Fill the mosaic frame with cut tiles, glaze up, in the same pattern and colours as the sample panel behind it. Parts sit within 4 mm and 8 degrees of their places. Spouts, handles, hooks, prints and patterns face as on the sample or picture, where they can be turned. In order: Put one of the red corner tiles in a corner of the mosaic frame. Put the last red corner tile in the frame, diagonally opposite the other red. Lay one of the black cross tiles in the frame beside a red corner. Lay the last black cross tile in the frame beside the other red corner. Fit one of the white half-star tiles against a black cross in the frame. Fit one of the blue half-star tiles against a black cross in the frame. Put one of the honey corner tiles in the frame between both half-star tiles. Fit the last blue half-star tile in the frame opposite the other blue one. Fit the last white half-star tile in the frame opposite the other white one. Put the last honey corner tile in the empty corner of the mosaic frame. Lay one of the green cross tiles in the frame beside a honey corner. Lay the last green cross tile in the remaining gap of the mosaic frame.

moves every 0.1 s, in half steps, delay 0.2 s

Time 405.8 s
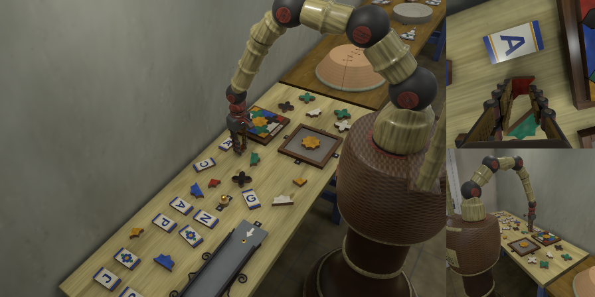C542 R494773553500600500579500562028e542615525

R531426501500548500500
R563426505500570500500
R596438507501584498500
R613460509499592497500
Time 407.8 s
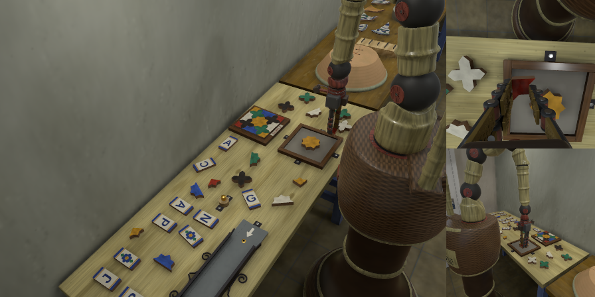C542 R593761561500600500445500416028e599590541

R502500496502502501500
hold
hold
R501512498
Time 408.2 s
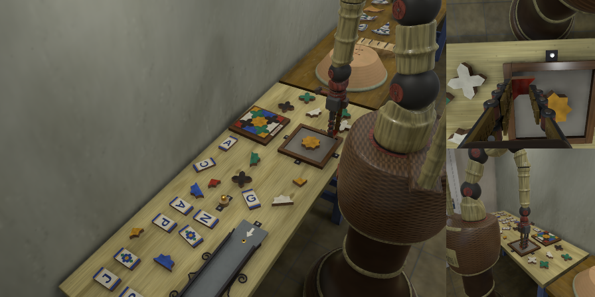C542 R593763561500600500441500419028e599592544

R501526498500502500500
R501524498e495526509
R501514498
R502512496
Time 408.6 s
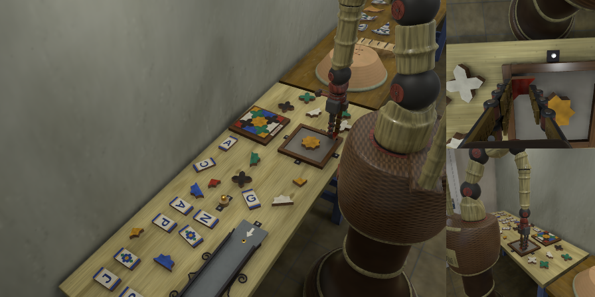C542 R593767561500600500440500420028e599595546

R502514496
R505514498
R506508501
R505504498
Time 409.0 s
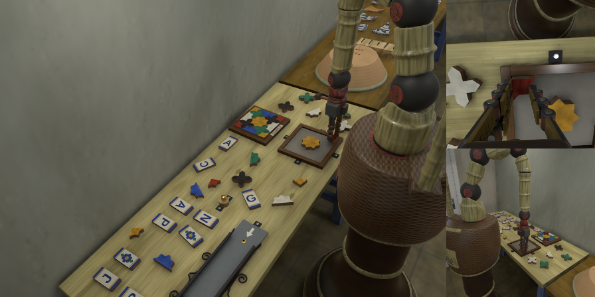C542 R593771561500600500440500420028e598598547

hold
R502500496
hold
hold
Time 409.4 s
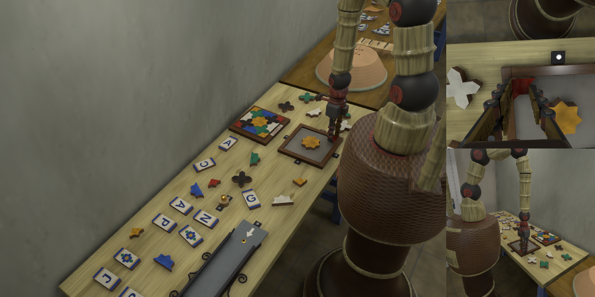C542 R594772562500600500440500420028e599600548

R502500496500500500510
R502500496500500500508
hold
hold
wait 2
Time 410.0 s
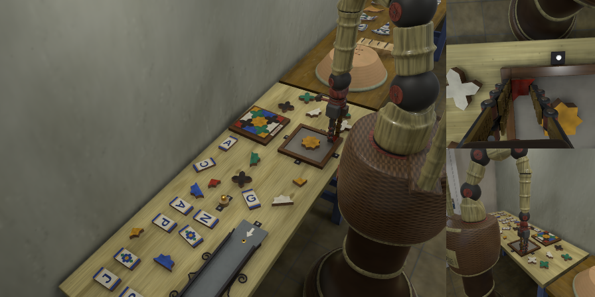C542 R594772561500600500440500420036e598600548

R501488498
R501474498
R491456495500494500500
R474438486500486500500
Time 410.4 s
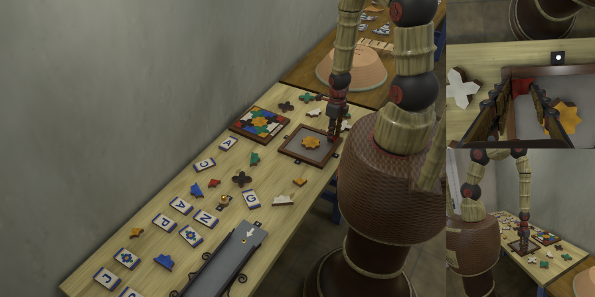C542 R594771561500600500440500420036e599599548

R444434474500480500523
R412444461500474500500
R390464451498472499500
R380484448497472501500
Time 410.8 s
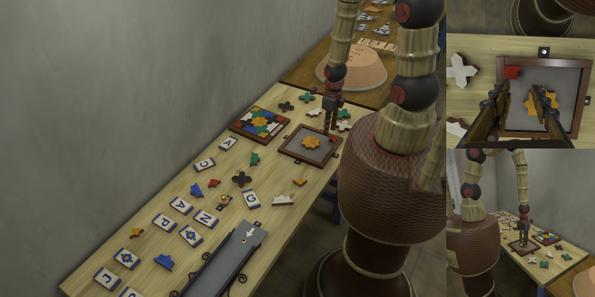C542 R586759558500600501449501414036e596589538

R377494449499472502500
R380498448499470502500
R381500447499470502500
R379498446498472504500
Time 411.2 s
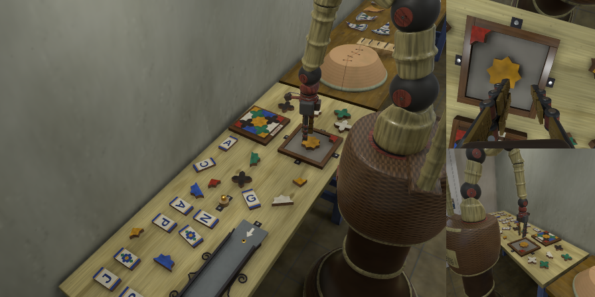C542 R560756548501600501468501405036e581586527

R377498446498472504500
R377498446499472502500
R378500447497472501500
R377500446496472503500
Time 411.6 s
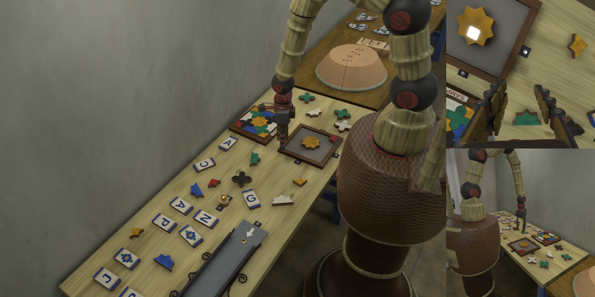C542 R534756537501600501489501401052e566589517

R378500447498470504500
R378498447498470504500
R378498447499472502500
R377500449499472502500
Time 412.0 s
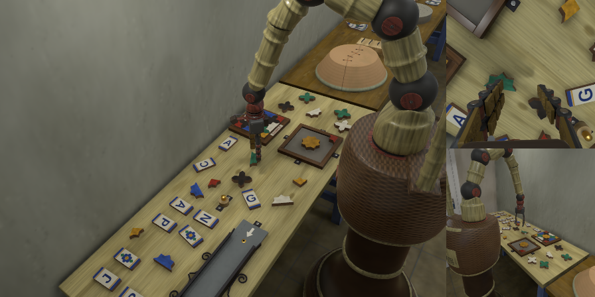C542 R508756526501600501511501401059e553593507

R379510450499472502500
R382522449498472504500
R399536456498474504500
R426546469499478502500
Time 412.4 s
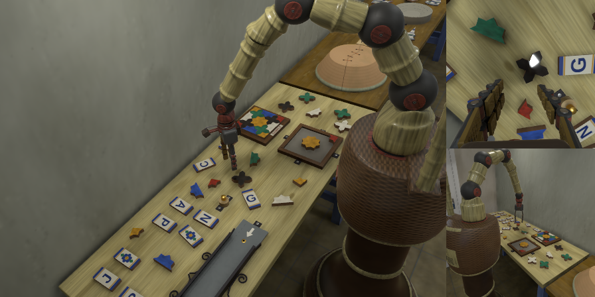C542 R481757515501600501531500405059e541601499

R458546484499484502500
R482532495498490504500
R497516501
hold
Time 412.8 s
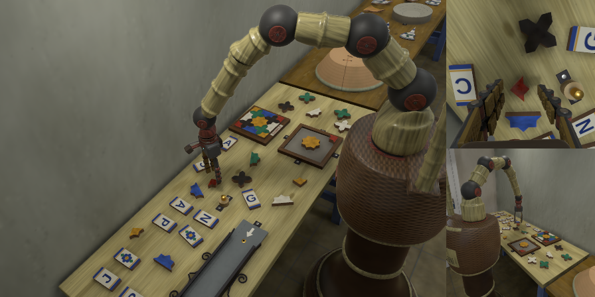C542 R467767509501600501544500410059e531614495

hold
hold
hold
hold
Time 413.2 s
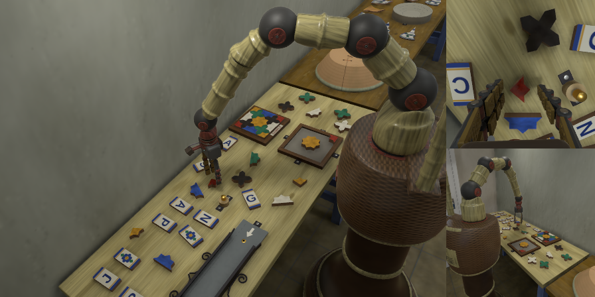C542 R467768509500600500545500411059e530616495

hold
hold
R503496504
hold
hold
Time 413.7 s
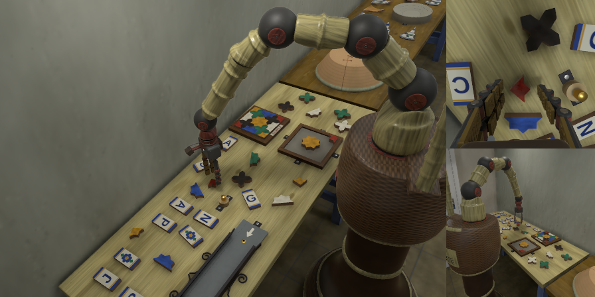C542 R467768509500600500545500411059e530616495

hold
R502506501
R502518501
R502524501
R502522501500502500500
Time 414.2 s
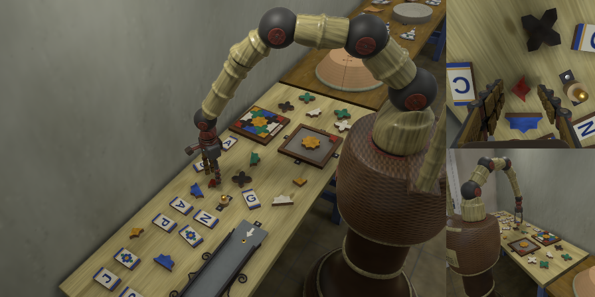C542 R466769509500600500545500411059e530616496

R502512501
R504504502500500500477
hold
R504498500
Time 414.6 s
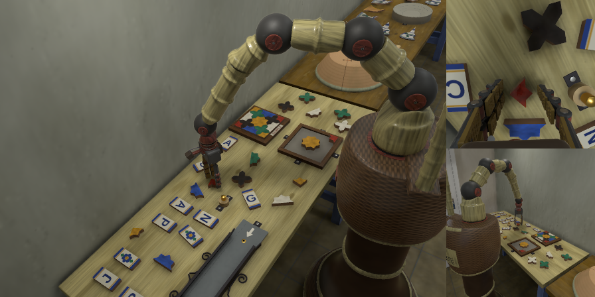C542 R466774509500600500544500410059e528620496

hold
hold
hold
hold
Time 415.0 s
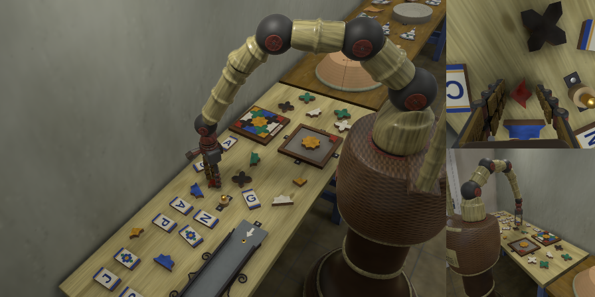C542 R466774509500600500545500411050e528621496

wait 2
R502496501500500500495
R502494501
R502482501
R505464503499498502500
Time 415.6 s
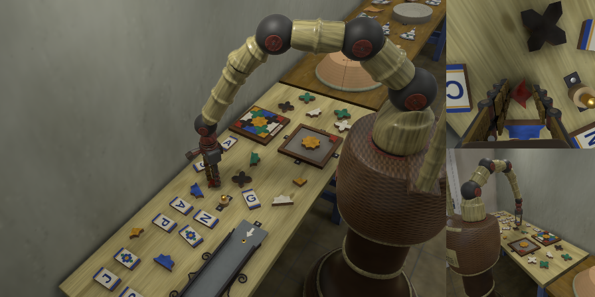C542 R466774509500600500545500411039e528621496

R514442508499488502500
R532426517500478500500
R562428536500466500500
R589442553499458497500
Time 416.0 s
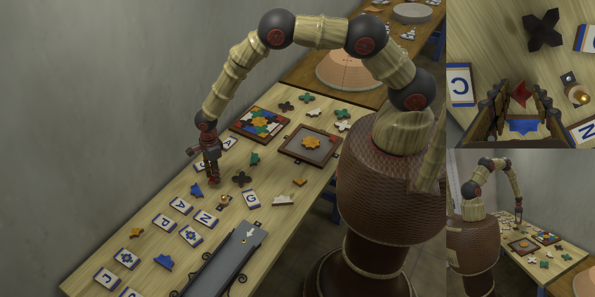C542 R467768509500600500548500412039e531615496

R608466561499454497500
R611484565499454497500
R615498565499454497500
R612498566500454500500
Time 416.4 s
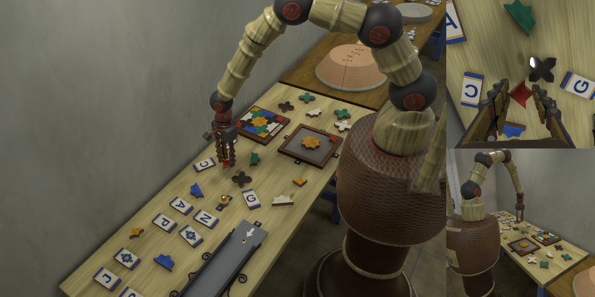C542 R484756519499600500571501429039e542601501

R615498565500454500500
R615496565501454498500
R615496565501454498500
R613498564501454498500
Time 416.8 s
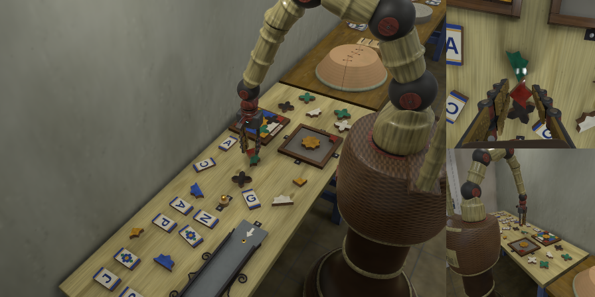C542 R508756533499600499590500457039e554595511

R611508563501454498500
R606520560501456498500
R586536547501462498500
R560542533503470499500
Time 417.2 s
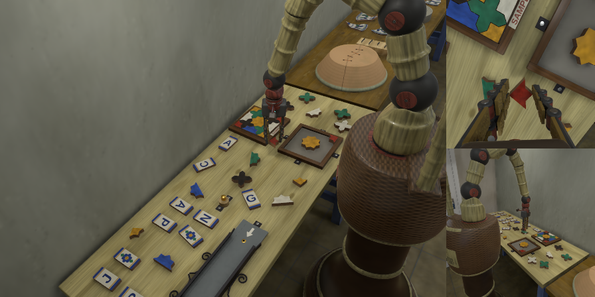C542 R532756547499600499600501490039e565592522

R531536515503480499500
R511522504503488499500
hold
hold
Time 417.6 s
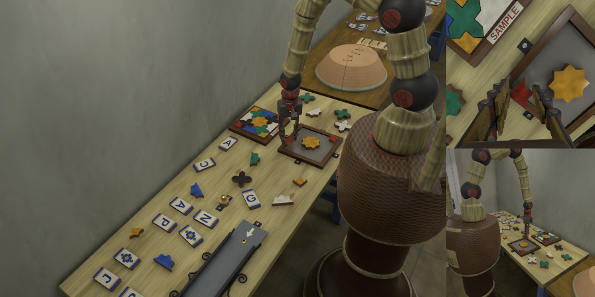C542 R546765555500600499599500513039e570597531

hold
hold
hold
R501498498
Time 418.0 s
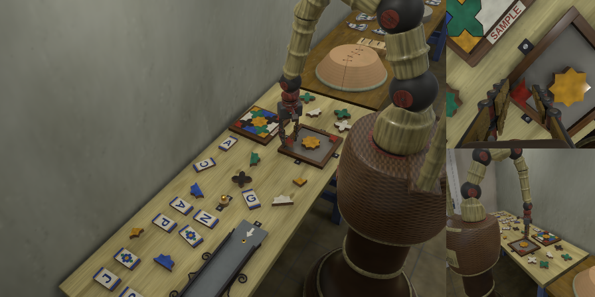C542 R546766555500600500599500515039e569598531

R500498496
R500498496
R500498496
hold
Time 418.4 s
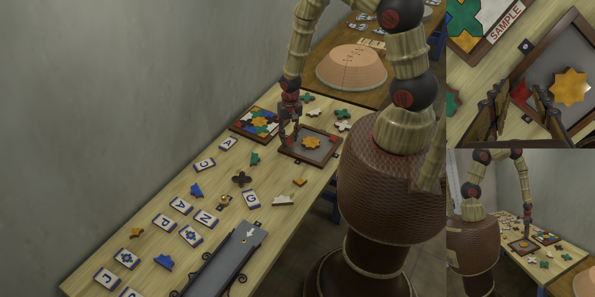C542 R546766555500600500599500515039e569598531

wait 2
R501498498
R499502497
R499506497
R500510496
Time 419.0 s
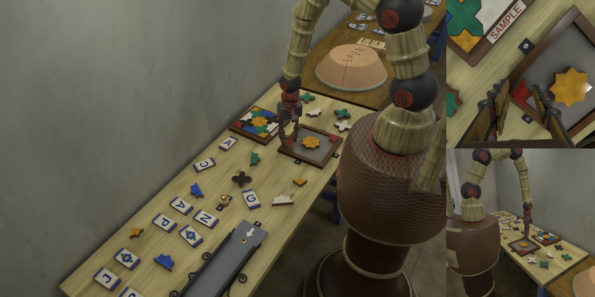C542 R546767555500600500599500515039e569598531

R502514496
R502516496
R499512497
R495506497
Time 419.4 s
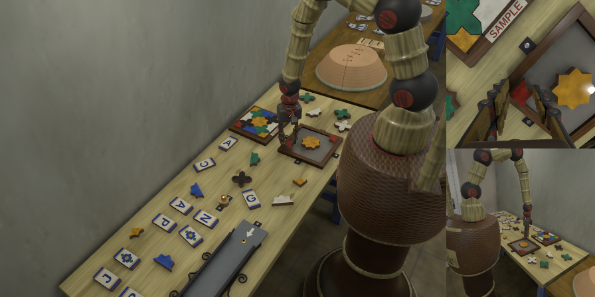C542 R546770554500600500599500515039e567601532

R496502498
R499500497
R501500498
hold
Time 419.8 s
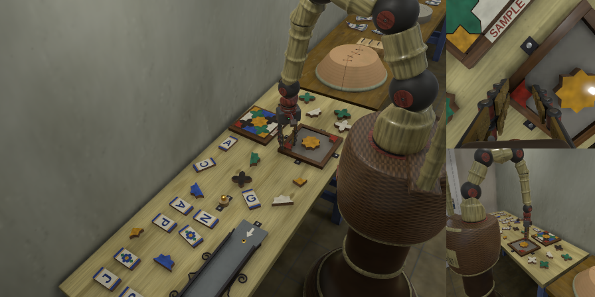C542 R545772554500600500599500515039e566603533

hold
R501500498500500500510
R501500498500500500508e507508495
hold
hold
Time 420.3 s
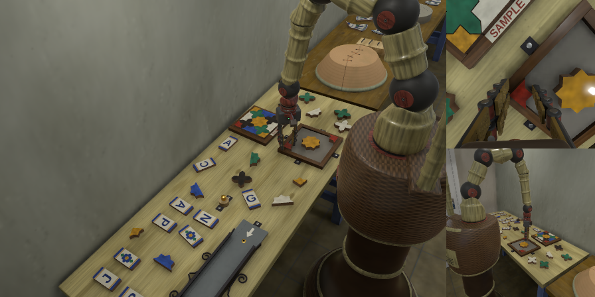C542 R545772554500600500599500515039e566603533

hold
hold
R504488497
R504474497
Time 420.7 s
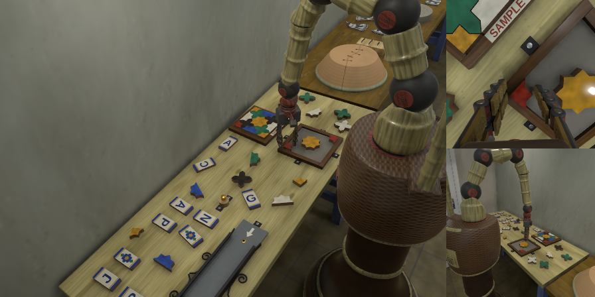C542 R545772554500600500599500515047e566604533

R491456491500496500500
R475442475500488500500
R449446456500482500530
R424462436500478500500
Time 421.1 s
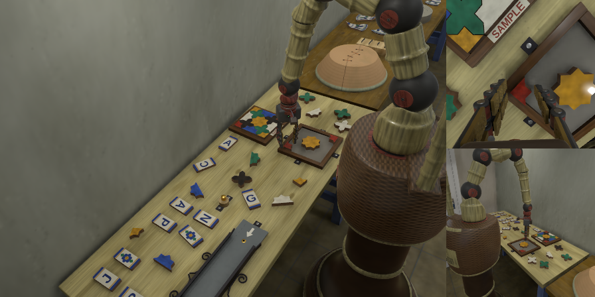C542 R544768554500600500599500516047e568600530

R408480422498476499500
R401490419498474499500
R401498419497474501500
R403498420499474502500
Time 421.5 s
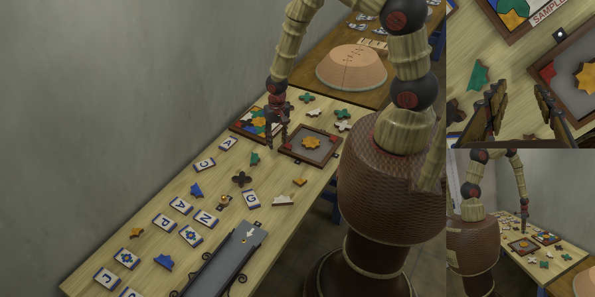C542 R529759542500600501595499531047e562594518

R403502420499476502500
R404510418499476502500
R416522429496478503500
R436534447496480503500
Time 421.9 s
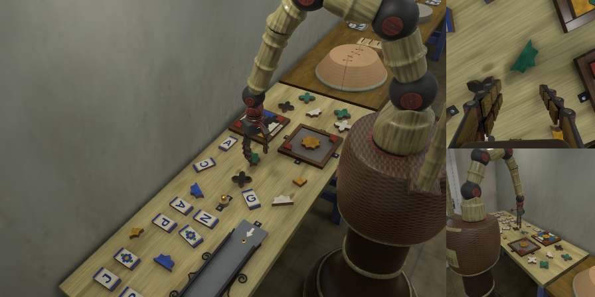C542 R508760524501600501588498548070e551597506

R463538468498486504500
R484528487499492502500
R498514499499496502500
hold
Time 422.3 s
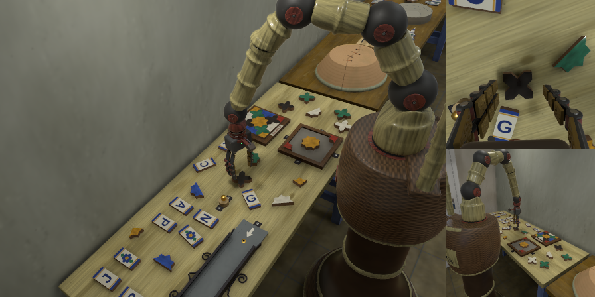C542 R493766512501600501580499560077e541605499

hold
hold
hold
hold
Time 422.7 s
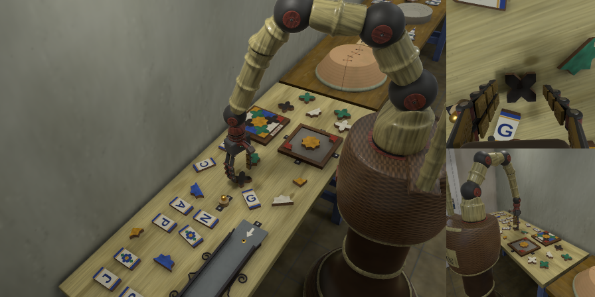C542 R492768512500600500579500562077e540607499

hold
R503498504
hold
R504496502
hold
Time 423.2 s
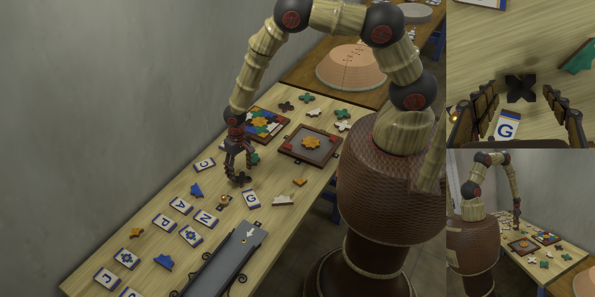C542 R492769512500600500579500562077e540607499

hold
R504508502
R504518502
R504522502
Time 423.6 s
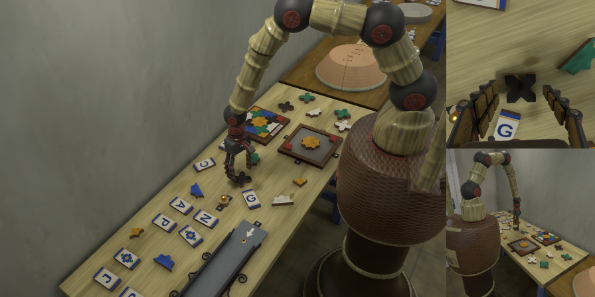C542 R492768512500600500579500562077e540607499

R501520503
R502514501
R502506501499500502477
hold
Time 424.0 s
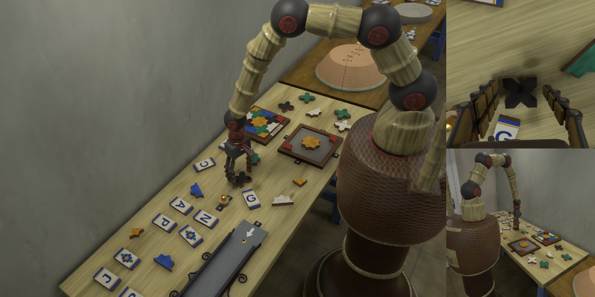C542 R492774512501600500579499562077e538611499

R504498502500500500500
R504496502
hold
hold
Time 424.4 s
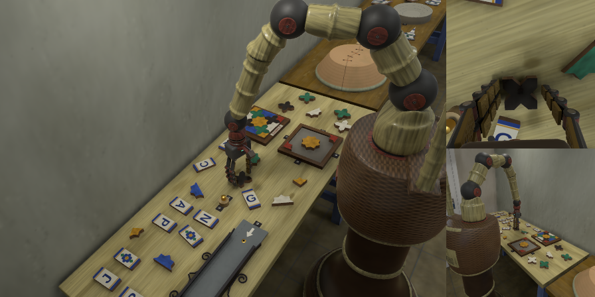C542 R492774512500600500579500562069e538611500

hold
hold
R502494501500500500494
R502484501
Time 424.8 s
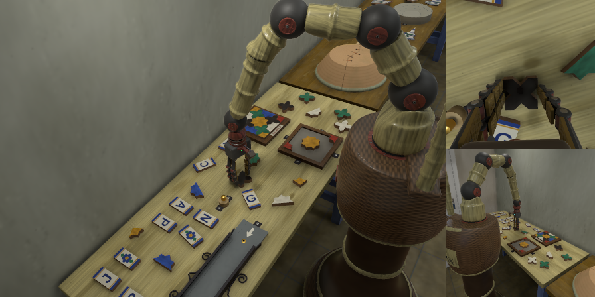C542 R492774512500600500579500562058e538611500

R504468502500498500500
R514444508500490500500
R527430517500478500500
R555432537500466500500
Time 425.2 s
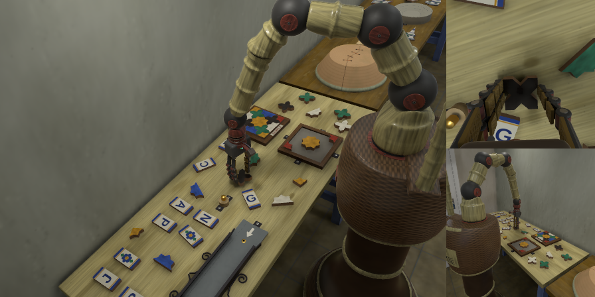C542 R493770513500600500578500563058e539609499

R581448556498460499500
R598470567498458499500
R602486572498456499500
R603496570501454498500
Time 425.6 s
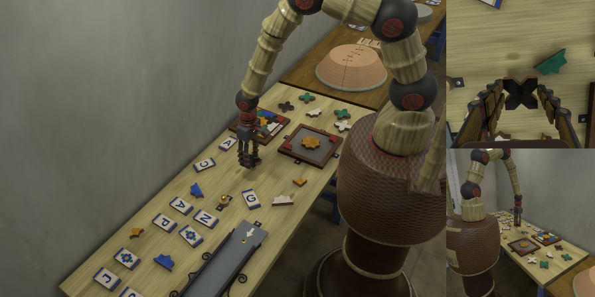C542 R506758521499600500559501580058e550597503

R601498569501456498500
R601498569501456498500
R601500569503456499500
R602508567503454499500
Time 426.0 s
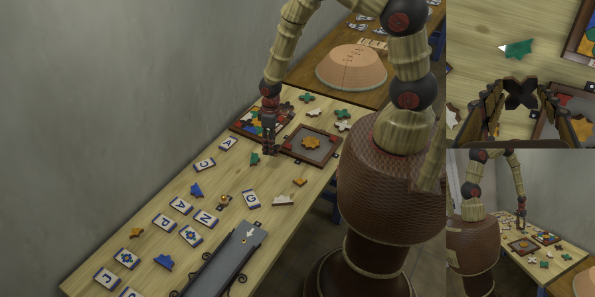C542 R527757536499600499530501595058e561592513

R600516563501456498500
R579528552501462498500
R555538537501470498500
R529534518503482499500
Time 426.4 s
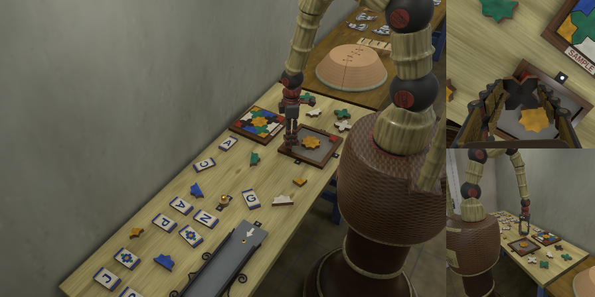C542 R548760551499600499498501600058e572592525

R511520506503490499500
R503508499
hold
hold
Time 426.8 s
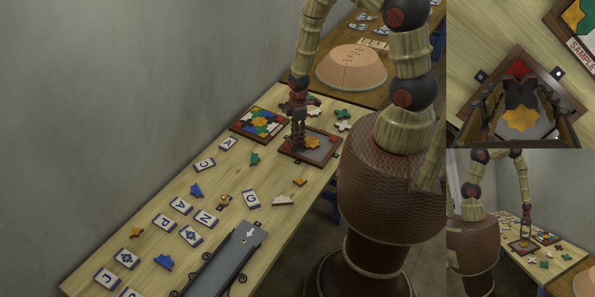C542 R554766555500600500485500599058e574597532

hold
hold
R500498496
hold
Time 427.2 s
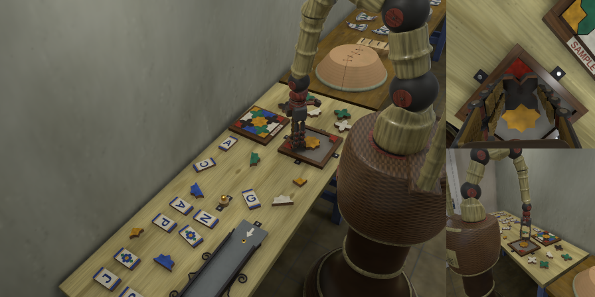C542 R554766555500600500485500599058e574597532

R501496494
hold
hold
hold
